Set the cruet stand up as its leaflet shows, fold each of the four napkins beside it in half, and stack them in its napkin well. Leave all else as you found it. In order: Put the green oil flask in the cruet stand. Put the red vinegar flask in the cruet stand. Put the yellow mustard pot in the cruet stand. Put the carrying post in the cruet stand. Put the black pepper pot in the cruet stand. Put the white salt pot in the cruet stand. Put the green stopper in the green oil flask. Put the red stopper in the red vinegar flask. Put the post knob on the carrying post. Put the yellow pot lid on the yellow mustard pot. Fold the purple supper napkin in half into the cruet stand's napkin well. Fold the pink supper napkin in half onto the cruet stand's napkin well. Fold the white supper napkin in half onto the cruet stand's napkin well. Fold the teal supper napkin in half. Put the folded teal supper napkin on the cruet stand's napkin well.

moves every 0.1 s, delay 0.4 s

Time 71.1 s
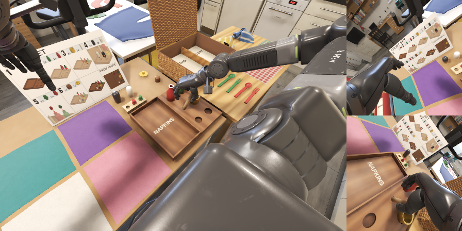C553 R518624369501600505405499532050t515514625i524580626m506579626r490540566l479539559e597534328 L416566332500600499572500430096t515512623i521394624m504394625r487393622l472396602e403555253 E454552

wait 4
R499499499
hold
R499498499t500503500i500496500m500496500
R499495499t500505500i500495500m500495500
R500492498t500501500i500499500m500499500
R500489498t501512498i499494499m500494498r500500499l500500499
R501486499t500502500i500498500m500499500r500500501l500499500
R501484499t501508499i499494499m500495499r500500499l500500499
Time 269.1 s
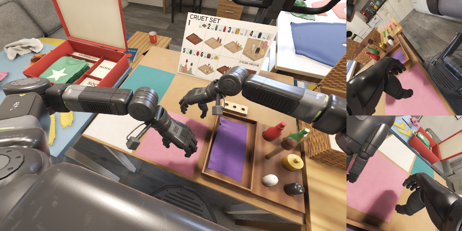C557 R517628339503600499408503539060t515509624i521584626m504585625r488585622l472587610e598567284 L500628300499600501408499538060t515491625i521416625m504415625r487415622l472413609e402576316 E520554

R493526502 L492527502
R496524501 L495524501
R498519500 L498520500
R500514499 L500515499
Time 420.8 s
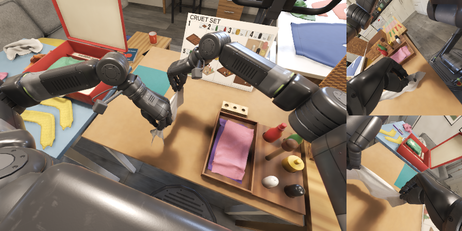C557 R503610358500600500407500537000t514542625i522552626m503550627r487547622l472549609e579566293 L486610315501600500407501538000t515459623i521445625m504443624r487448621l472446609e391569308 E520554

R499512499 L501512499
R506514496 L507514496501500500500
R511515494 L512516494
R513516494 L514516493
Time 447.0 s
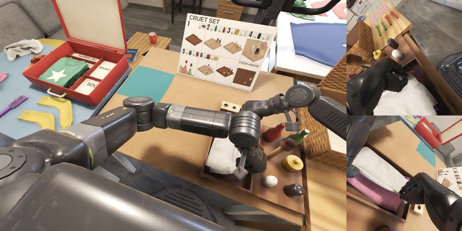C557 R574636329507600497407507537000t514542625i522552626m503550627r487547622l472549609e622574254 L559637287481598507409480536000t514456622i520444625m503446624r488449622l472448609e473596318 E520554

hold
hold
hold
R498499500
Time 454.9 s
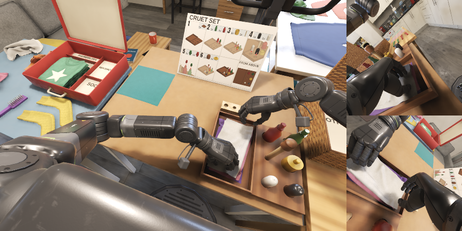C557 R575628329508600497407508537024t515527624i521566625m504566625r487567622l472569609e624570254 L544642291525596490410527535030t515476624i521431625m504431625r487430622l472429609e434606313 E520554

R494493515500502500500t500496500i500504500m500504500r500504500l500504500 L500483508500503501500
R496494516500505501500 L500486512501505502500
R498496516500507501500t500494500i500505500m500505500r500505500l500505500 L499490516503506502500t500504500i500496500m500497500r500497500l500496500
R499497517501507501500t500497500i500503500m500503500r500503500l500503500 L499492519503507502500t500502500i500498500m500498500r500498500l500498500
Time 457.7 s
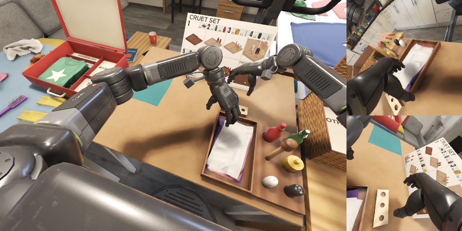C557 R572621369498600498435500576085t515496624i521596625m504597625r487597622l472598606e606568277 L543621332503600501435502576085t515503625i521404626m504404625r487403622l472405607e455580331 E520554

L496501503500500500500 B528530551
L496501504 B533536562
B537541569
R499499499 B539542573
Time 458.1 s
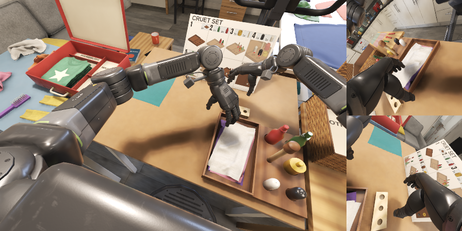C556 R571621370497600499435499576085t515496624i521597625m504597625r487597622l472598606e605568279 L542621333503600501435501576085t515503625i521404626m504404625r487403622l472405607e454580333 E520554

B539543574
L500498497 B537541570
B533537563
B528531554
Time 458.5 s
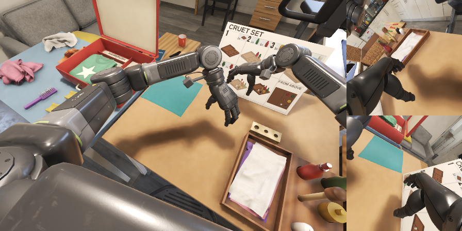C557 R571621369498600498435500576085t515496624i521597625m504597625r487597622l472598606e605568278 L542622333503600501435501576085t515503625i521404626m504404625r487403622l472405607e454580331 E520554

B522523542
B514515527
hold
hold
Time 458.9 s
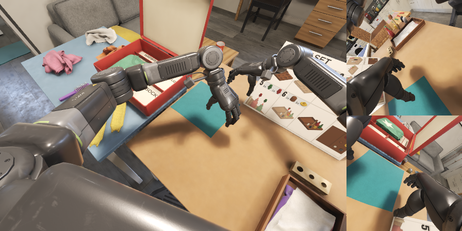C557 R571621368498600498435500576085t515496624i521597625m504597625r487597622l472598606e606568276 L543621331503600501435501576085t515503625i521404626m504404625r487403622l472405607e455580330 E520554

hold
hold
hold
hold
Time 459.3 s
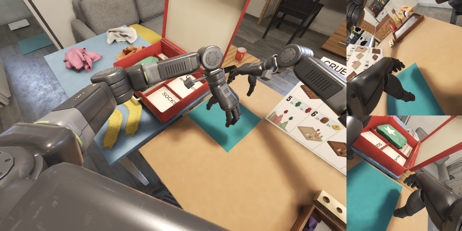C557 R572621368498600498435500576085t515496624i521597625m504597625r487597622l472598606e607568275 L543621331503600501435502576085t515503625i521404626m504404625r487403622l472405607e456580329 E520554

hold
hold
hold
hold
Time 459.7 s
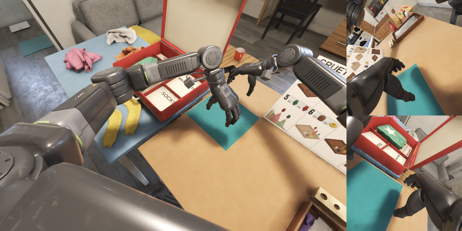C557 R571621369498600499435500576085t515496624i521597625m504597625r487597622l472598606e605568278 L543621332503600501435501576085t515503625i521404626m504404625r487403622l472405607e455580331 E520554

hold
R499503499 L499503500
R500508499 L500508499
R501513499 L500513499
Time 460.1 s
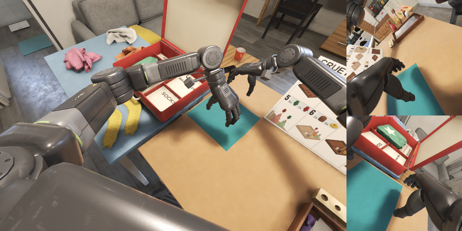C557 R571621369498600498435500576085t515496624i521597625m504597625r487597622l472598606e606568277 L543621332503600501435501576085t515503625i521404626m504404625r487403622l472405607e455580331 E520554

R501515499 L501516499
R501518499 L500519500
R501521499500501500500 L500521499
R501521499 L501521500500501500500
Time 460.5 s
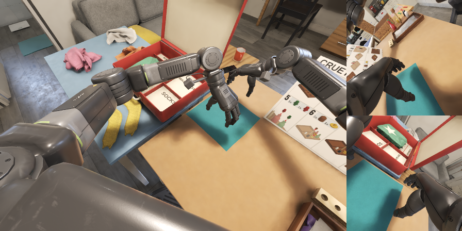C557 R572623369498600498435500576085t515496624i521597625m504597625r487597622l472598606e606569277 L543623332503600501435501576085t515503625i521404626m504404625r487403622l472405607e455581331 E520554

R501522499 L501522499
R501521499501500500500 L501521499
R501521499 L500521499
R501519499 L500519500
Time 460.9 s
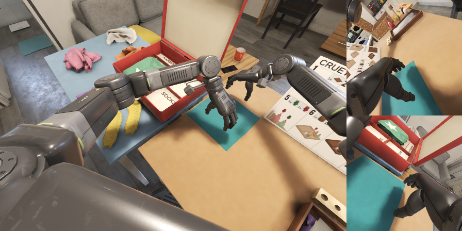C557 R572631369498600498435500576085t515496624i521597625m504597625r487597622l472598606e604573277 L543631332503600501435501576085t515503625i521404626m504404625r487403622l472405607e456584329 E520554

R500517499 L500517500
R499514499 L499514499
R499510499 L499510499
R499505499 L499505499
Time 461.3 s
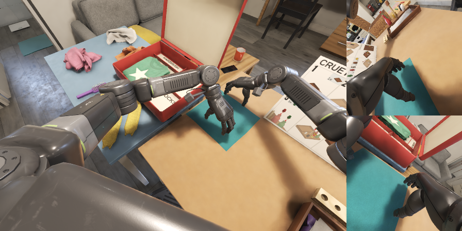C557 R573640369497600499435499576085t515496624i521597625m504597625r487597622l472598606e601578277 L544640332502600500436501577085t515503625i521404626m504404625r487403622l472405607e458588327 E520554

hold
hold
hold
R500500499 L500500500
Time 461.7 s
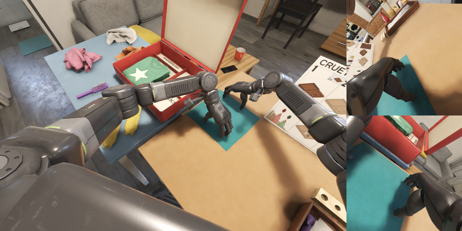C557 R573647369497600499435499576085t515496624i521597625m504597625r487597622l472598606e598581278 L544647332502600501436501577085t515503625i521404626m504404625r487403622l472405607e459591325 E520554

R500502499 L500502500
R499503499500501500500 L500503499
R499503499 L499503499
L499504499
hold
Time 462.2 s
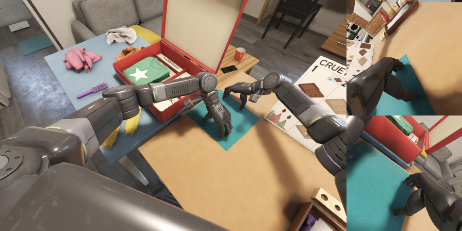C557 R573648369497600499435499576085t515496624i521597625m504597625r487597622l472598606e598582278 L544648332503600501436501577085t515503625i521404626m504404625r487403622l472405607e459591325 E520554

Rt501501501 L499503500t501499500m501499500
R500503498 L499502500
Rm500501501 Lm501498501
hold
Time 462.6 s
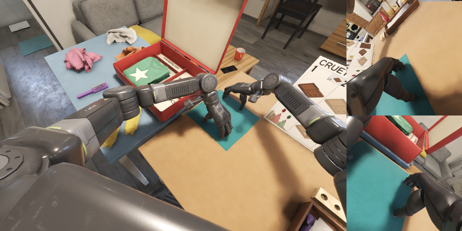C557 R573648370497600500436498577085t515496624i521597625m504597625r487597622l472598606e598582278 L544648333503600501436501577085t515504625i521404626m504404625r487403622l472405607e460592325 E520554

Rt501501500 Lt500499500
hold
Lm500498500
Rm500500501r501498500l500498501 L498502499t500496501i500501500m499500500r500504500l500501500
R500503497t500508501i500495501m500497500r501494500l500495502 Lt500488501i500505501m500503500r500505500l500502501
R501503496t501516501i500491501m500495500 L497502500t500480501i500509501m500505500
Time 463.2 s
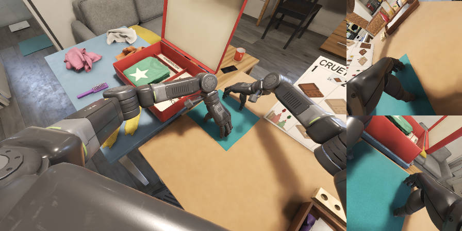C557 R573648370497600500436499577085t515497625i521597625m504596625r487597622l472598606e598582278 L544648333503600501436501577085t515503624i521403626m504403626r487403622l472405607e460592325 E520554

R501503496t501522501i500489501m500493500 L497502501t501477501i500510501m500506500
R501503496t501521501i500492500 L497503501t501479500i500509500m500506500r500502500l500501500
R501503497t501520500i500494500m500493500r500498500l500498501 L498503500t501482499i500508500m500505500r500503500l500502501
R501503497t501518499i500495500m500493500r500496500l500497501 L498503500t501483499i500507500m500505500r500504500l500503501
R500502498t501517499i500495500m500493500r500495500l500496501 L498502500t501483498i500509499m500506499r500506500l500505501
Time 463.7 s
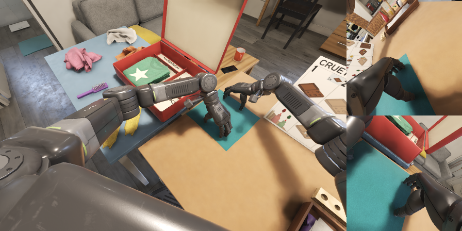C557 R574648369497600500436499577081t515498625i521592626m504597625r488592622l473593608e599582278 L544648333503600501436501577079t515500625i521407626m504404625r487407622l473407608e459592325 E520554

R500502497t501517498i500495499m500493500r500494500l500495501 L498502501t501485498i500510499m500507499r500507500l500507501
R500502497t501514498i500494499m500492500r500492500l500492500 L498502500t501489498m500507500r500509500l500508500
R501502497t501509498i500496499m500494499r500494500l500494500 L498502500t501494499m500504500r500506500l500505500
R501502496t500498500i500502500m500496500r500499500l500499500 L497501500t500504500i499500500m500500501r500501500l499500500
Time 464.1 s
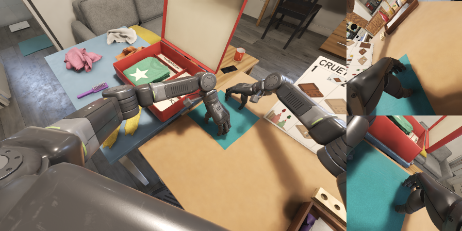C557 R575648368498600499436500577062t515509625i521583626m504590625r488589622l472591609e599582278 L543648334502600501436500577061t514488625i521413626m504411625r487410622l473409608e459591326 E520554

R502502495t499489501i500505500m500498500 L497501501t500510501i500498500r500498500l500497500
R502501496t499486501i500506500r500503500l500503500 L497501502t500513501i500498500m500498500r500497500l500497500
R502502496i500502500m500496500r499500500l500499500 L497501502i501501500m500501500r500500499l501500500
R503502496t500490500m500496500 L496502502t500511501m500501500r500501500l500501500
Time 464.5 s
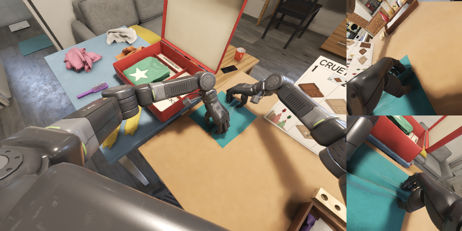C557 R575648368497600499436499577041t516525624i521577625m504585625r488581622l473582609e600582276 L543648334503600501436501577042t515477624i521420625m504419625r487420622l473418609e459591325 E520554

R503503496t500497500i500497500m500495500r500497500l500497500 L496502502t500507501i500503500m500503500r500503500l500503500
R503503496t500506500m500499500r500495500l500496500 L496502503t500499500i500501500m500501500r500505500l500504500
R503503496t501515499i500494500m500498500 L496502503t500491499i500504500m500502500l500505500
R503503496t501521497i500491499m500496499l500497500 L496502503t501484497i500508499m500503499r500504500l500504500
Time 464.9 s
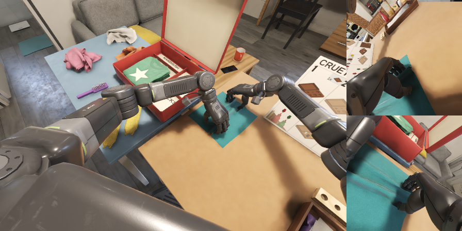C557 R575648367497600499436499577050t515517624i521582625m504583625r488583622l472585609e601582276 L542648335503600501436501577049t515482624i521418625m504418625r487418622l473415609e458591325 E520554

Rt501521496i500491499m500494499r500497500l500498500 Lt501481496i499512499m500505499l500503500
Rt501513497i500493499m500492499r500496500l500496500 Lt501489498i500510499r500503500l500503500
R501503497t500502500m500492500r500494500l500494500 Lt499515503i500501501m500500501r500498500l500499500
Rt499496502i500499500r500495500 Li500499500m500499501r500498500
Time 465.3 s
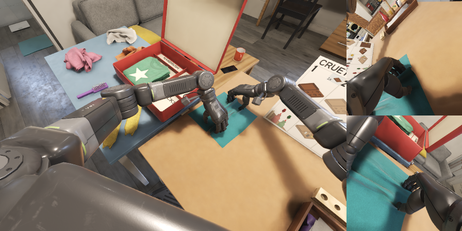C557 R576648366497600499436499577047t515518624i521579625m504582625r487578622l472580609e602582275 L541648336503600501436501577046t515480624i521419625m504420625r487423621l473420609e458591326 E520554

R500499499500500500500t499480504i500508501m500496501r500503500l500504500 L500499499500500500500
Ri500508501 Lt500510501
Rt499486501 Lt500510500
Rt499490500
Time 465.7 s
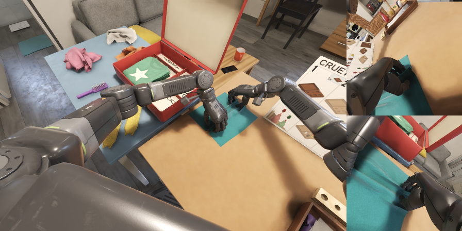C557 R576648366497600500436498577022t516537621i521569624m504580625r487574622l472576609e602583274 L541648336503600500436502577028t516467622i521424625m504424625r487425622l473423609e458591325 E520554

Rt499491500m500501500 Lt499508500
Rt499492500
hold
R499500499
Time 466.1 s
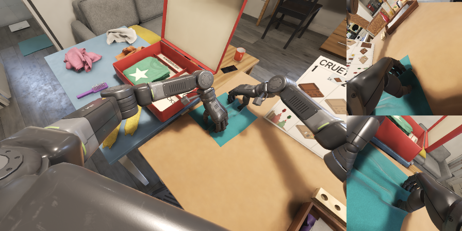C557 R576647366497600500436498577038t516522624i521576625m504576626r487576622l472579609e602583274 L541648336503600500436502577042t515480624i521423625m504423625r487423622l473421609e458591325 E520554

Rt500497501 Lt500502500
hold
R499500500497500497500m500501500 L499501499503500502500
R499501500494500495500t500498500 L500501498505500504500t500501501
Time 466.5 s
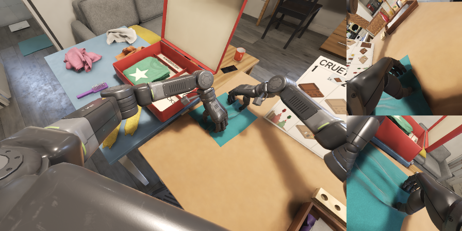C557 R576648366497600500436498577046t515516624i521577625m504577625r487577622l472579609e602583274 L541648336503600500436502577047t515485624i521423625m504423625r487423622l473421609e458591325 E520554

R499502500t501500500 L500501499504500504500t500500501
Rt500503500 L499502499502500502500t500497500
hold
Li500500501
R499502499 L500502499t500499500
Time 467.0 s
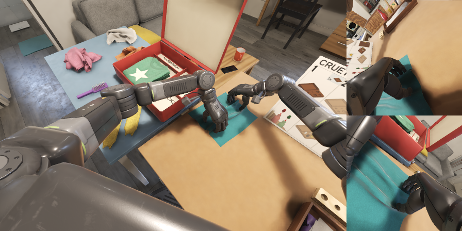C557 R576647366500600496436503577048t515513625i521577625m504577625r487577622l472579609e601581277 L541648336500600504436497577048t515487624i521423625m504423625r487423622l473421609e458590326 E520554

R498502501 L501502498
R497502502 L502502496
R496502503 L502502495i501498500
R495502505i500503501m500504502 L503502495i501496500
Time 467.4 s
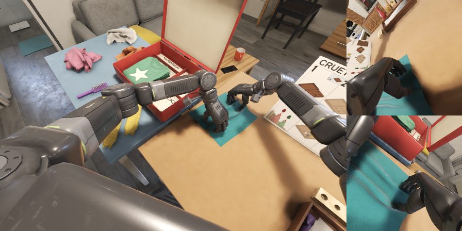C557 R576647367501600495436504577045t515516625i521576625m504576625r487577622l472580609e600581277 L541648336499600505436496577045t515484624i521424625m504423625r487423622l473421609e459590326 E520554

R494502506i500505501 L504502494i501494501
R493501506i500507501m500506502 L505502493i501492501
R493501505i500508501m500508502 L505501492i500491501m500498501
R492502505i500508501 L505502492i500489501m500497501
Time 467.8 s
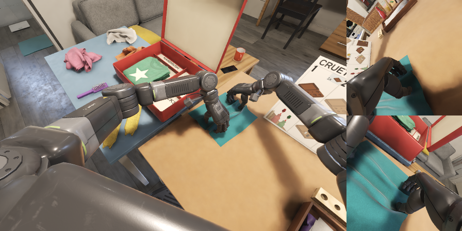C557 R575648368501600495436505577042t515516625i521573625m504573624r487577622l472579609e599581278 L542648335499600505436495576042t515483624i521428625m504424625r487423622l473421609e459590326 E520554

R493502505i500508501m500508502 L505502492i500488501
R493502505m500509502 L505501492i500488501m500496501
R493501505i500509500m500509502 L505501492i500488501
R493502504m500509502 L505502493i500489501m499496501
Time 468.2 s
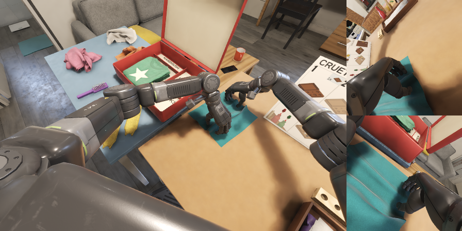C557 R573647370501600495436505577042t515516625i521574625m504574625r487577622l472580609e595581281 L544648333499600505436495576042t515483624i521428625m504425625r487423622l473421609e460591325 E520554

R494502504i501507500 L504502494
R495501502m500509502 L503502495i500490501
R496501501 L502502496
Ri500503500 Li501490501m500497500
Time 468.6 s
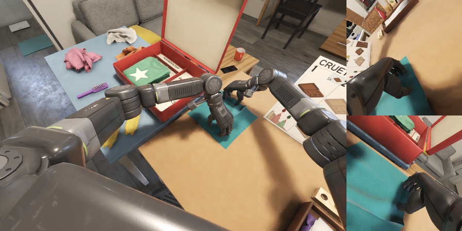C557 R571647372501600495436505577045t515516625i521578625m504576625r487577622l472579609e592580283 L546648331499600505436495577044t515483624i521424625m504424625r487423622l473421609e461591325 E520554

R497501500i500501500m499509502
L501502497
Ri500500501 Lm501500500
Ri500499500 Lm501502500
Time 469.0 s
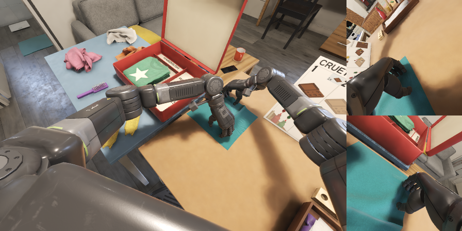C557 R570647373501600495436505577047t515516625i521580625m504576625r487577622l472579609e590580284 L546648330499600505436495577045t515483624i521423625m503423626r487423622l473421609e462591325 E520554

Ri500499500
R498499499i500498500 L501500497m500502500
R498496499m500509502 L501497497
R499492499i500498500 L500494498i500491500
R500488499m500504501 L499492499i500499499
R502488497m500496499 L498491501i500507499
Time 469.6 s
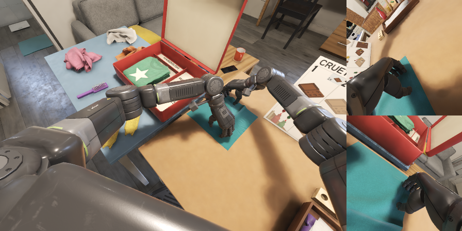C557 R570647373501600495436505577047t515516625i521580626m504577625r487577622l472579609e590580284 L547648330499600505436495576046t515483624i521424626m504422625r487423622l473421609e462591325 E520554

R503490494501501500500m500492499 L497492503500501499500i500508500
R506494490502502501500m500493499 L495495505499502498500i500506500
R509497488502502502500m500496499 L493498507498503498500
R510499488502502502500 L492499507497503499500
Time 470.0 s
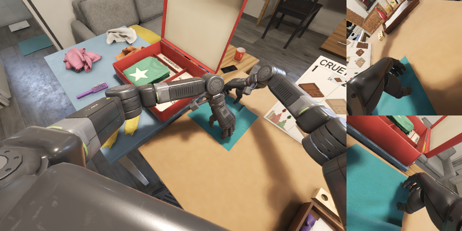C557 R570645373501600495436505577050t515516625i521577626m504585627r487577622l472579609e591579283 L546646329498600505436495577050t515483624i521414626m504423625r487423622l473421609e461590325 E520554

R509499488502503502500 L492499508498503499500i500501500
R508501489502502502500 L492501508498502498500
R506503491502502502500 L493503506498502498500
R503506495501501501500 L495505503
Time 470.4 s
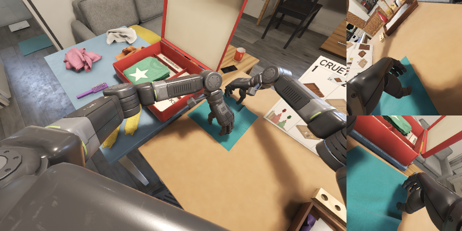C557 R572642370500600497438503578046t515516625i521577626m504578626r487577622l472580609e598579279 L545644332501600504438497578046t515483624i521422626m504423625r487423622l473421609e460590325 E520554

R501509498 L498506501
R499509499 L499506500
R499507499 L499505500
hold
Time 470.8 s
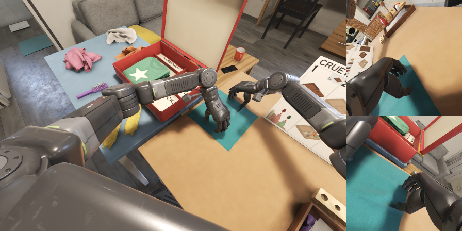C557 R576643366497600500440498580046t515516625i521577626m504577626r487577622l472580609e604581273 L542645335503600501441501580045t515483624i521423626m504423625r487423622l473421609e459590326 E520554

hold
hold
R499500499 L500501499
R499503499 L500503499
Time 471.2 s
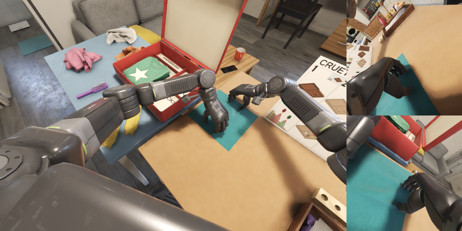C557 R576647366497600500440498580046t515516625i521577626m504577625r487577622l472580609e603583273 L541647335503600500441502581045t515483624i521423626m504423625r487423622l473421609e459591325 E520554

R499505499 L499504499
R500505499 L499505499
Rt501501500 L499504499
Rt501502500 L499503500
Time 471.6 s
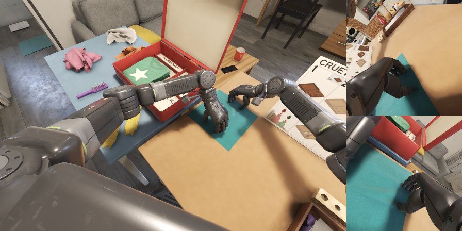C557 R576647366497600500440498580046t515516625i521577626m504577625r487577622l472580609e603583273 L542648335503600500441502581046t515484624i521423626m504423625r487423622l473421609e460591325 E520554

R499504499
R499503498 Lt500499500
hold
L499503499500500500500i499500500
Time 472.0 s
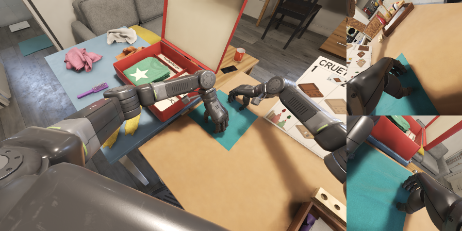C557 R577648367497600500441499580046t515516625i521577626m504577625r487577622l472580609e603584274 L542648336503600501441501581046t515484624i521423626m504423625r487423622l473421609e460591325 E520554

Rm501499500
Rt500503499
hold
R499503499500500500500
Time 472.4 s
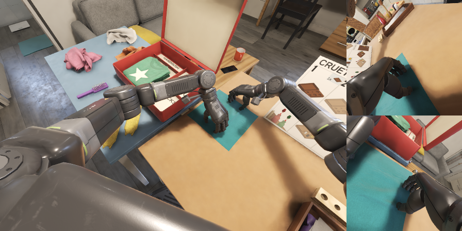C557 R576648366497600500441499580046t515516625i521577626m504577625r487577622l472580609e603583274 L542648336503600501441501581046t515483624i521423626m504423625r487423622l473421609e460591325 E520554

R499502499498500499500 L499502499t500499500
L499502499500500501500
Rt500501500 Li500500499
R500503498t500503500i500498500r500496500l500495500 L499502500t501496500i500502500m500501500r500505500l500504500
R500503497499500499500t501510499i500494499m500498500r500494500l500494500 Lt501488498i500506499m500503499r500506500l500506500
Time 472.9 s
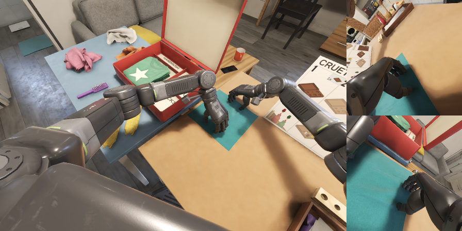C557 R576648366498600499441500580045t515517624i521577626m505577625r487577622l472580609e602583274 L542648336503600501441501581046t515484624i521423626m504423625r487423622l473421609e460591325 E520554

R501503496t501517497i500490498m500495499l500494500 L498502501t501481497i500510499m500505499
R502503495t501518496i499489498m500494499r500496499 L497502502t501480496i500511499m500506499r500503500
R502503495t501514497i499492499m500492499r500497500l500497500 Lt501486497i500512498m500506499r500503500l500503500
R502503495i500494499m500491499r500496500l500496500 L497502502t501491498i500512498m500506499r500505500l500505500
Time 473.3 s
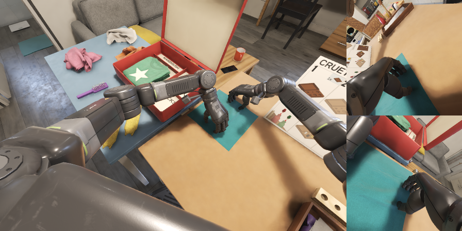C557 R576648366498600499441500580041t515519624i521576625m505576625r487575622l472577609e602583274 L542648336502600501441500581045t515483624i521424625m504423625r487425622l473423609e460591325 E520554

R502503495t499488504i501504502m500502501r500499500l500499500 L497503502501500500500m500506499r500505500l500506500
R502503495t499491504i501503502m500501501r500498500l500497500 L496502503t500497499i500508499r500505500l500505500
R502503495t499498502i500500501m500499501r500498500 L496502503t500496499i500509499m500504500r500504500l500504500
R502504496t499496501i500501501r500499500l501499500 L496502503t500497500i500508499r500503500l500503500
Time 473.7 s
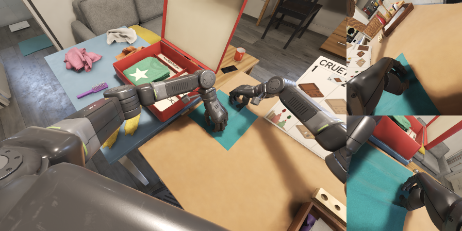C557 R577648366498600498441500580015t517539620i520565624m504573624r487570622l472572609e603583273 L541648336502600501441501581016t516462621i521432624m504430624r487430622l473428609e460591325 E520554

R502504496t499498500i500498500m500494500r500498500l501498500 L496503503t500497499i500508498m500503500r500503500l500503500
R502505495t500504499i500497499m500498500 L496503504t500497500i499508498m500503500r500503500l500503500
R503505495t501514496i500493498m500496499 L496503504t500497499i499508498m500503500r500503500l500503500
R503504494t502519494i499491497m500494498 L496502503m500503500
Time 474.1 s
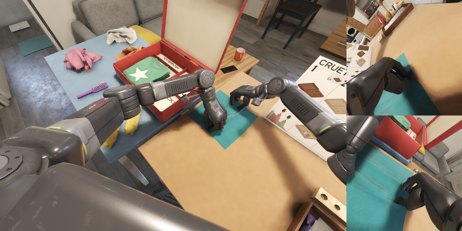C557 R577648365498600499441500580023t516532624i521566625m504575625r487567622l472569609e604583273 L541648337503600501441501581007t517457619i521436624m504436623r487436622l473434609e460591325 E520554

L496502503t500498500i500507499m500503500r500503500l500502500
Rt501507498 Lt500501501i500505499m500501500l500502500
R499499500500500500500t499486505i501506502m500502501 L500499499500500500500m500501500r500502500l500502500
Rt499493503i501502501m500500501r500499500 Lt500500501i500506499m500501500r500502500l500503500
